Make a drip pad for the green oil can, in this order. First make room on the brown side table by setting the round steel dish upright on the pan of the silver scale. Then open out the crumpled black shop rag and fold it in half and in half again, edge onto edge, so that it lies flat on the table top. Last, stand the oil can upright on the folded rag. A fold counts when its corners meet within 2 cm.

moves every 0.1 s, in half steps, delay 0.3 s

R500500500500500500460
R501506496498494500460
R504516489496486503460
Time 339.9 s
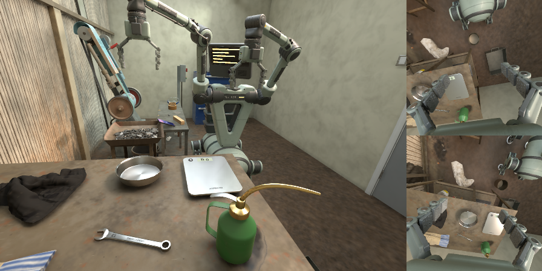C522 R436515444500600500598500518116e494476503 L545530450500600500598500518116e607487506

R510530476495474505460e522502496
R516544463491458508460e533506490
R516554454490450510460e540510485
R518558454490448510471e536510485
R518558454489446508500e532510486
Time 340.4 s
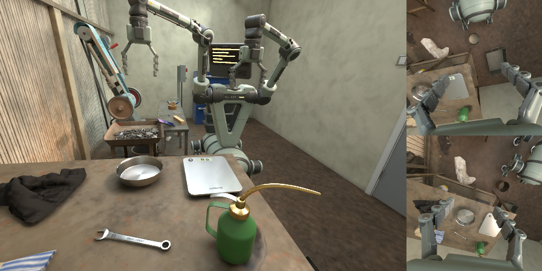C522 R438520441498600496594504533086e497476503 L545530450500600500598500518116e607487506

R518558452487446508500e527510489
R518558452488446510500e517508493
R518558454488446510500e516510489
R518558454488446510500e506506491
R518558454488446510500e503508485
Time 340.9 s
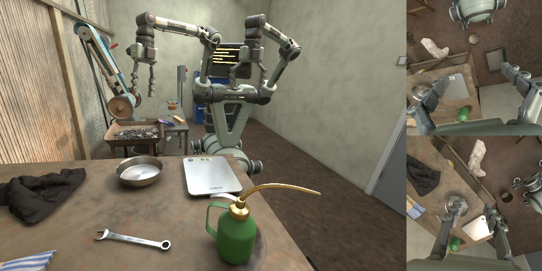C522 R442536427494598483566517574050e505479498 L545530450500600500598500518116e607487506

R518564452489446508500e498512478
R519578446489446508500e494520468
R515590447489456508500e491526461
R510596452493472505500e485528460
R506582464496486503500
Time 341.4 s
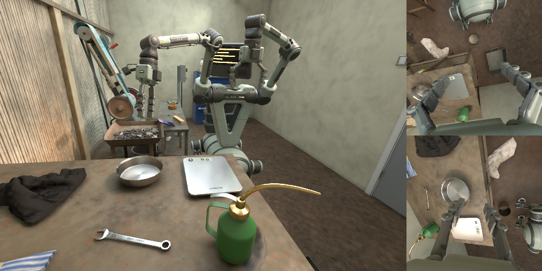C522 R448553414497596470519529594050e507482494 L545530450500600500598500518116e607487506

R502556477498494500500
R500528490
R499510496
hold
hold
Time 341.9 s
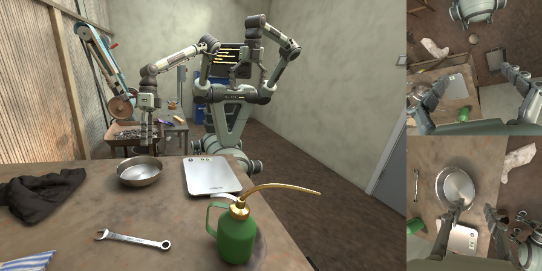C522 R449574404500594466499534594050e504489485 L545530450500600500598500518116e607487506

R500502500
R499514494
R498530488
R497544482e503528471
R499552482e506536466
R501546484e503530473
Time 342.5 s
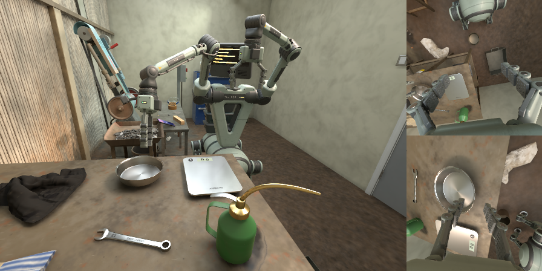C522 R449576403500594466499534594050e503490483 L545530451500600500598500518116e607487506

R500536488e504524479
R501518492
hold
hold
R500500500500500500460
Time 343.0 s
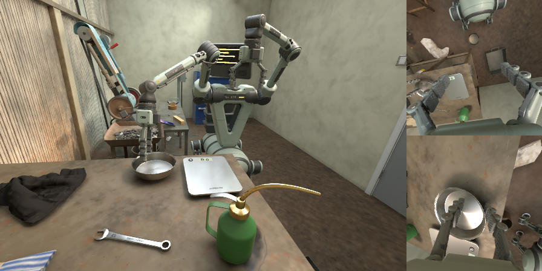C522 R449588399500594466499534594050e504497476 L545530450500600500598500518116e607487506

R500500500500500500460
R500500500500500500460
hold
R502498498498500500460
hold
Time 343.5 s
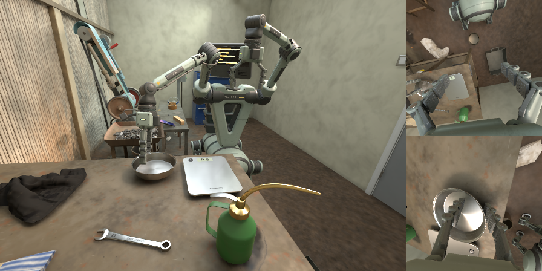C522 R449589399500594466499534594046e504498475 L545530450500600500598500518116e607487506

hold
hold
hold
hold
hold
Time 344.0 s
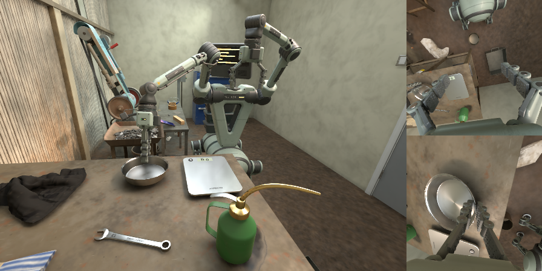C522 R449588398500594465499535594009e504498476 L545530450500600500598500518116e607487506

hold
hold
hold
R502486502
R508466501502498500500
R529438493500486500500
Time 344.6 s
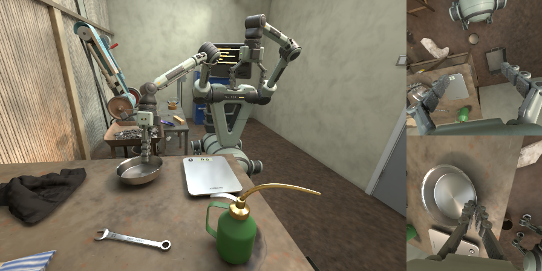C522 R449588399500594465499535594005e504498476 L545530450500600500598500518116e607487506

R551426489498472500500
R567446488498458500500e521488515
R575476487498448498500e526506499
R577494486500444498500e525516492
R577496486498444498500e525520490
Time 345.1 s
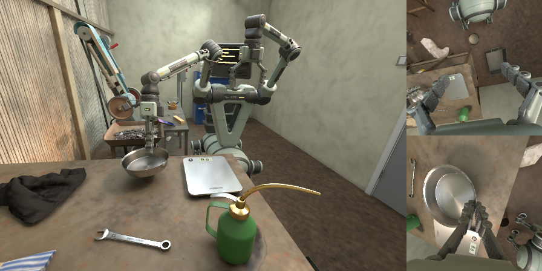C522 R455577398503594467489533594005e507494479 L545530450500600500598500518116e607487506

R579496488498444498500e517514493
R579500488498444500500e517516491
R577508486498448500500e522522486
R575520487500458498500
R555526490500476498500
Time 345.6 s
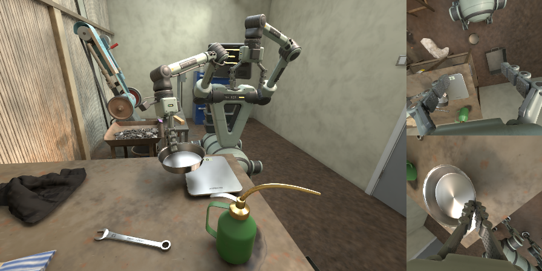C522 R476574394520594473443534575005e513498477 L545530450500600500598500518116e607487506

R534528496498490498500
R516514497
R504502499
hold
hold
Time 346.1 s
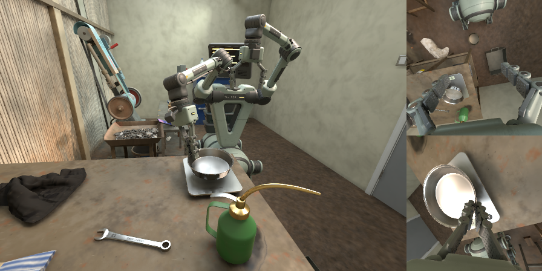C522 R493580391527594481422533553005e518503474 L545530450500600500598500518116e607487506

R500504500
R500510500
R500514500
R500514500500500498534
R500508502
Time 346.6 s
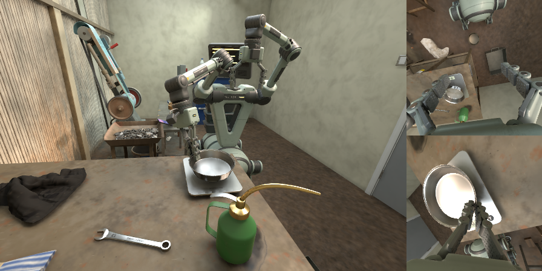C522 R494581391527594481422533553005e519504474 L545530450500600500598500518116e607487506

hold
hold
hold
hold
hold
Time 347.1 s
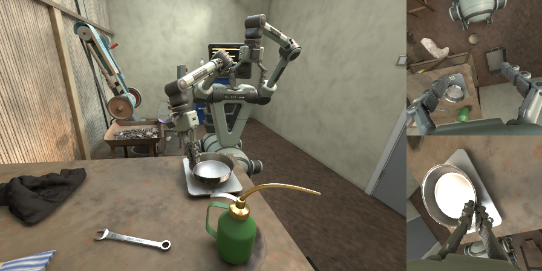C522 R494584391528594480423534553005e519504474 L545530450500600500598500518116e607487506

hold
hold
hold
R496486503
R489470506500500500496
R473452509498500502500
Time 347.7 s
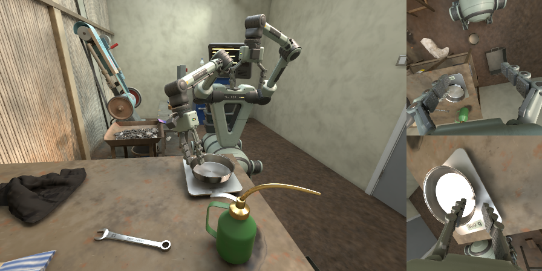C522 R494584391528594481423534553040e518505474 L545530450500600500598500518116e607487506

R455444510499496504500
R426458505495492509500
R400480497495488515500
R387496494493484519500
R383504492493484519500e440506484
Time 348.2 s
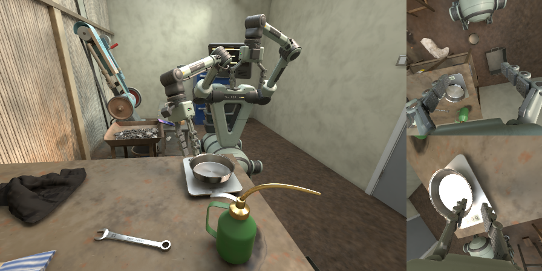C522 R488574393527594480421533552036e516501476 L545530450500600500598500518116e607487506

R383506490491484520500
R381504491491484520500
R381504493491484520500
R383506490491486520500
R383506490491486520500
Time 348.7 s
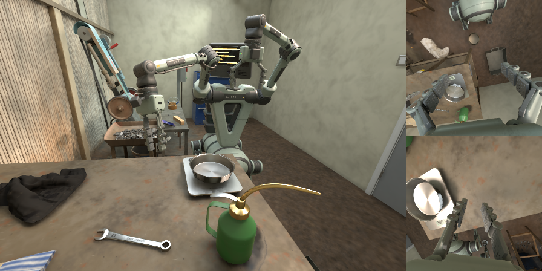C522 R458572391514596477410522538036e501502472 L545530450500600500598500518116e607487506

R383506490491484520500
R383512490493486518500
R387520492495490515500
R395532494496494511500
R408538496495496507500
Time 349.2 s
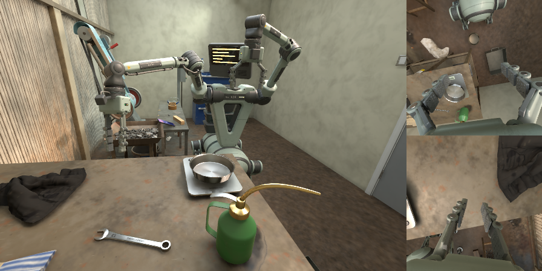C522 R425574389501596471403507523036e483508468 L545530450500600500598500518116e607487506

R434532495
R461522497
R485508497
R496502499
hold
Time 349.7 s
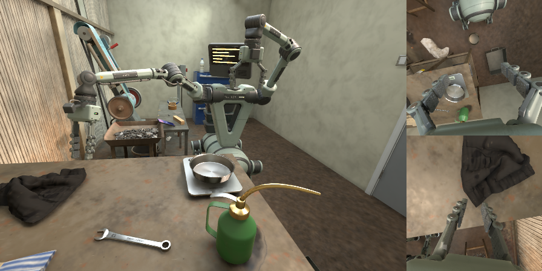C522 R398582388495595468401500516036e462522468 L545530450500600500598500518116e607487506

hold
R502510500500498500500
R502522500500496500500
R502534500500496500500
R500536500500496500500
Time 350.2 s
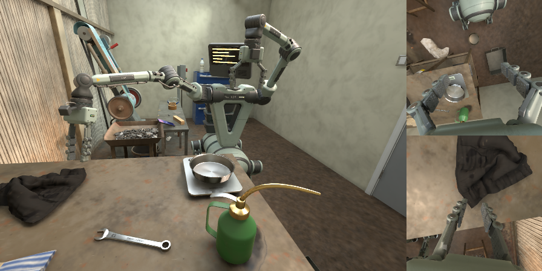C522 R396583388494594468401500516036e460524468 L545530450500600500598500518116e607487506

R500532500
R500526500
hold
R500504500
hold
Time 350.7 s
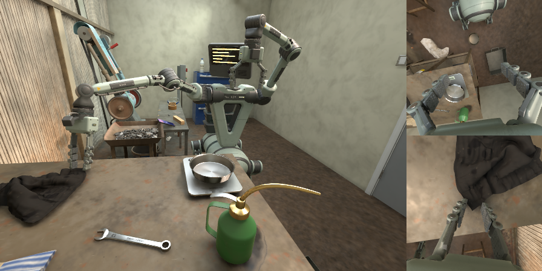C522 R396592388495595468401500513036e460526467 L545530450500600500598500518116e607487506

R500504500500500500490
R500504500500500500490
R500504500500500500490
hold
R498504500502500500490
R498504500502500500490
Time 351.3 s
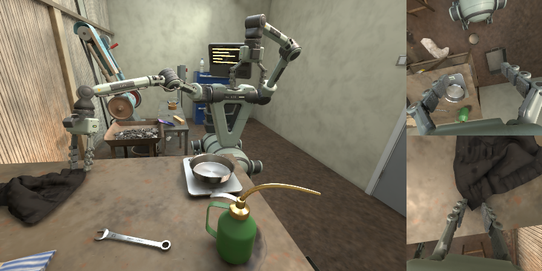C522 R397592388496594467401500513036e460527467 L545530451500600500598500518116e607487506

R498504500500500500490
R500504500500500500492
R500502500500500500493
R500502500500500500495
hold
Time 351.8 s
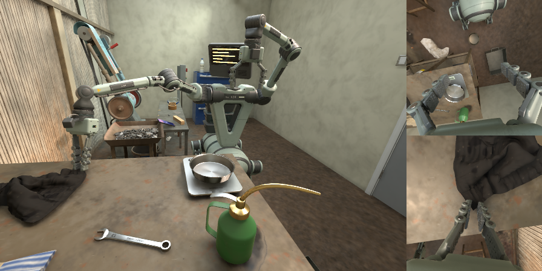C522 R396592388496595468401500513014e460527467 L545530451500600500598500518116e607487506

hold
hold
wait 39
R512494500504502499500
R527488501508504499500e516488499
R545484502510508498500
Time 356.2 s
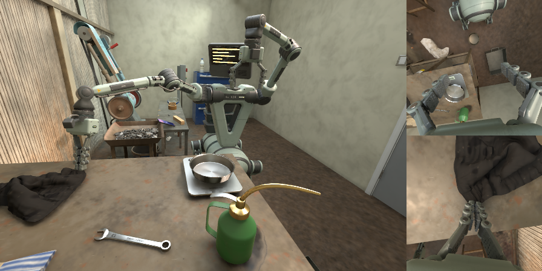C522 R396593388496595468401500513002e460527467 L545530450500600500598500518116e607487506

R560484506510516498500
R579488508510524498500
R594494512508530497500
R598498513506534497500
R600502515508536497500
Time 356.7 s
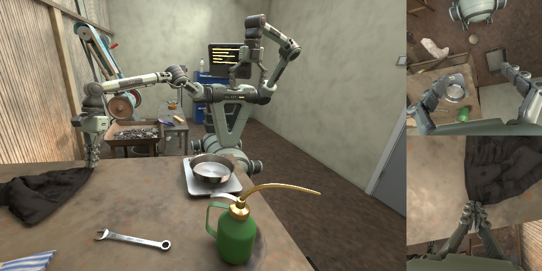C522 R408590389494597475403500523002e468523465 L545530450500600500598500518116e607487506

R600500513508536497500
R600500513508536497500
R600500513507536495500e581496508
R597502511507534495500e571498512
R585504511506528497500
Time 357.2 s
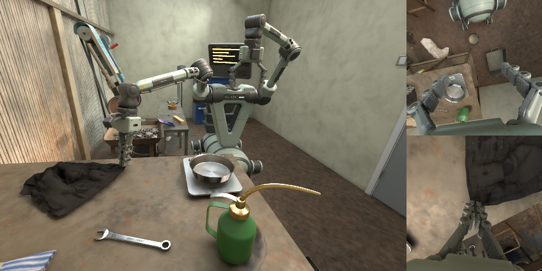C522 R435589392490598483415501553002e496515464 L545530450500600500598500518116e607487506

R573506509504522497500
R558508508504518497500
R550510507502514498500
R541510505500510500500
R531508503500506500500
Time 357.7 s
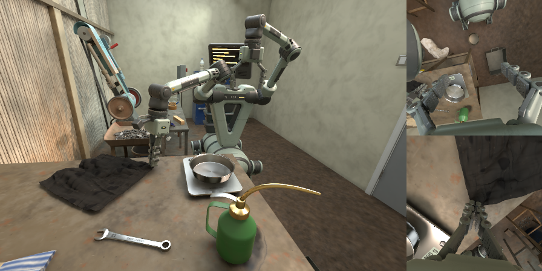C522 R459590395489599490433500574002e517515467 L545530450500600500598500518116e607487506

R516504501
hold
hold
hold
hold
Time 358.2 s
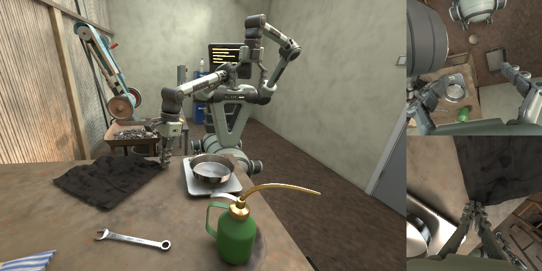C522 R467592396489599491438500578002e525517469 L545530450500600500598500518116e607487506

hold
R500500500500500500532
hold
hold
hold
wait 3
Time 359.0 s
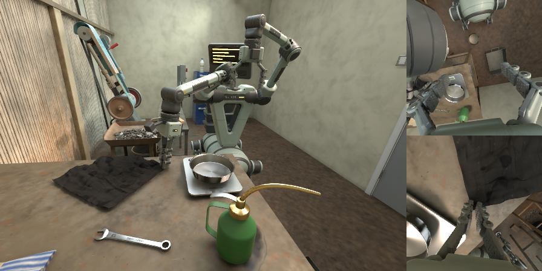C522 R467592396489599491438500578013e524517468 L545530450500600500598500518116e607487506

hold
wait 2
R500486500
R500468500
R497446492498496500500
R491434483494490503500 L500500500500502500460
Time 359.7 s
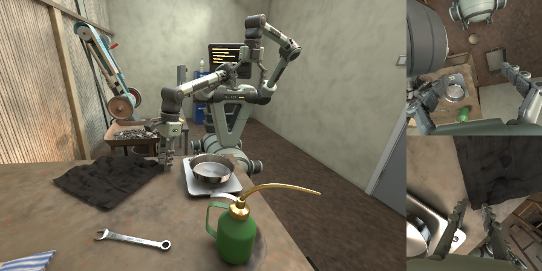C522 R467592396489599491438500578034e524517468 L545530450500600500598500518116e607487506

R479446463487478506500 L499502496495510497460
R471468440481464509500 L500504490489522494460
R463490427477458510500 L498510480478540490500
R462500425475456510500e454492490 L499512472469556485500e510490512
R462502425473454511500 L498512468466566482460e517490515
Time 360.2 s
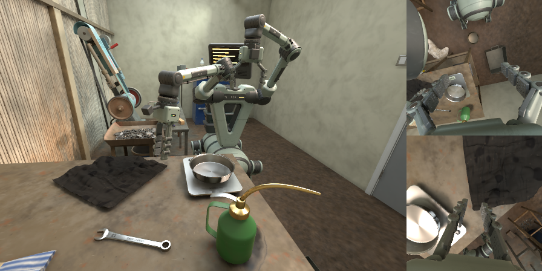C522 R464578390487598483428503570034e522512470 L545530450501600497599499513116e607487506

R462500425472454511500 L496512468464568480460e527492514
R462502423473454511500 L496514468464568480460e537496512
R462502423474454513500 L496514468464568482467e545502510
R464506425473456511500e432530482 L496512468464570482500e552508507
R465510429475460510500e437548475 L496512468464570482500e558514504
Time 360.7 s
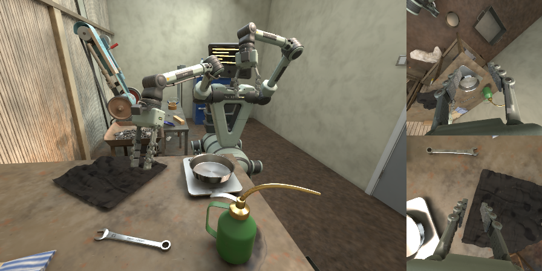C522 R453577370491589456406506532034e508511467 L544534442506594465589479460060e611485508

R469520439481472507500e445558475 L494512468464568482500e559518500
R475532450489484504500 L492514469464568480500e558524496
R481532463494492501500 L487514470462566478500e552526495
R488528476 L481514471457562477500
R494516489498500500500 L471512473453558476500
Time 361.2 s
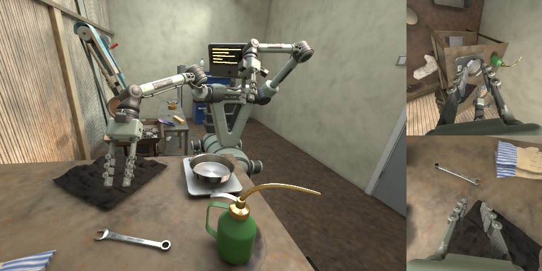C522 R444581351502579439400501498034e490521461 L543537433488576436543446428034e625488510

R499506496 L463514474451556474500
L453514476446552473500
L447514475442548474500
L441514476441546474500
L439514478439546474500
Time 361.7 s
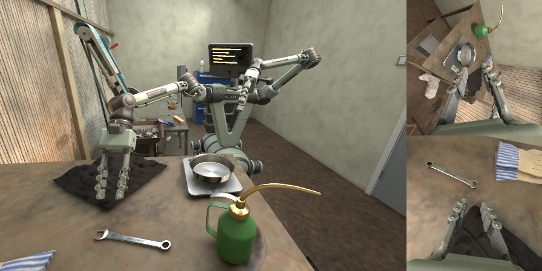C522 R442585347503578437400500496034e483530459 L535541426462550423487414450034e635495507

L439514478439546474500
L439514476440544472500
L437522477442544470500
L435534477445544465500
L433552475453540453500
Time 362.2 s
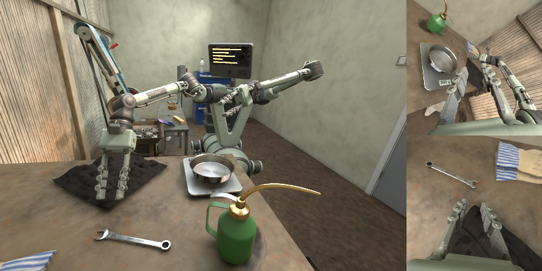C522 R442585347502578437400500496034e483530459 L518545420435519426455412516034e636510494

L429568476460536444500
L427584478468528437500
L431596476476520431500
L430594472478516433500
L431586468481512440500
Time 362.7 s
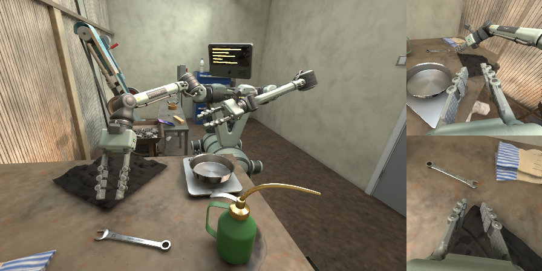C522 R442585347502578437400500496034e483530459 L500560414418524448443454569034e625521484

L443558467487506462500
L459526473493500483500
L469514475497498494500
L466514478499498496500
L464516478499500496500e472542489
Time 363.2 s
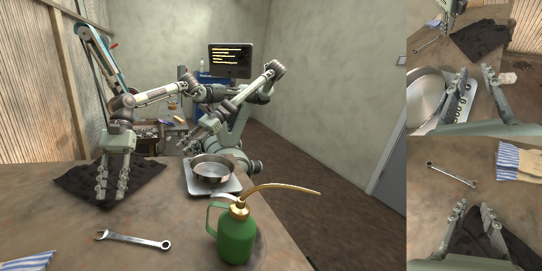C522 R442585347503578437400500496034e483530459 L483582408431554452441497581034e586511487

L466514480e492556477
L474512478e500558476
L485506486498498500500e501536486
L497500494
hold
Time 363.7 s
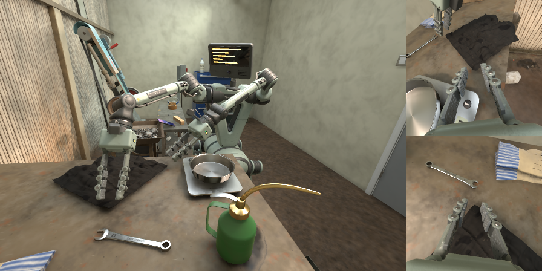C522 R442585347502578437400500496034e483530459 L474586402433556452441499581034e576522484

hold
R498506498498498500500 L491506497e499518494
R497514496496494499500 L487512494e500536488
R495528497496492499500e497520494 L488524492e500544488
R497532496496492501500 L491530494e502546487
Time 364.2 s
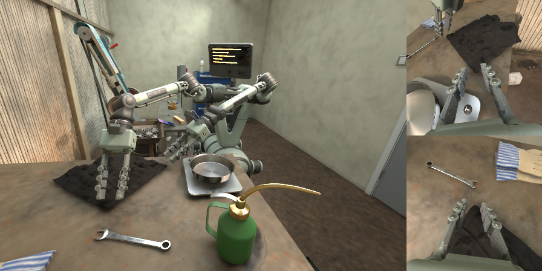C522 R442585347503578437400500496034e483530459 L473586400433556451441500580034e576526482

R502528498 L493528497
R500520500 L500520498
R500510500 L500510502
R500510500 L500506500
hold
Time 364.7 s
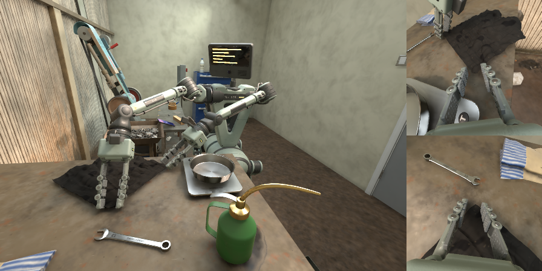C522 R441592346506576435400500490034e482534458 L470593399433556451441500580034e576537479

R500510500500500498466 L500506500502500500490
L500506500502500500490
L500506500500500498490
hold
L500506500502500500472
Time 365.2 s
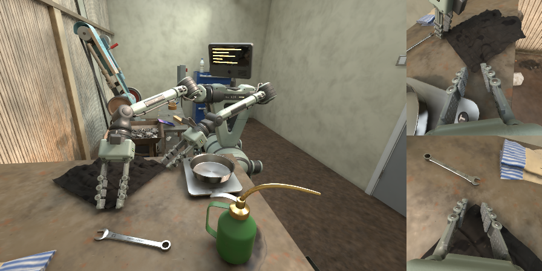C522 R441592346506575434400499490034e482534458 L470593399433555451441500580034e576537479

R500508500
hold
R500506500
hold
hold
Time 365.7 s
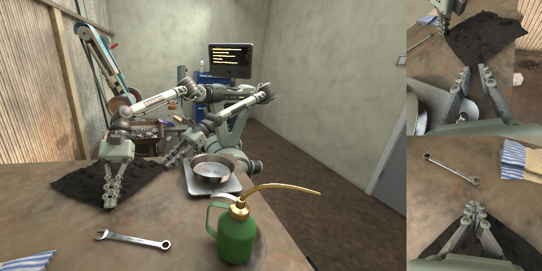C522 R441592346506575434400500490000e482534458 L470593399433555451441500581020e577537479

hold
hold
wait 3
R500498500 L498494500
R500488500 L498486500
R500480500 L500478500
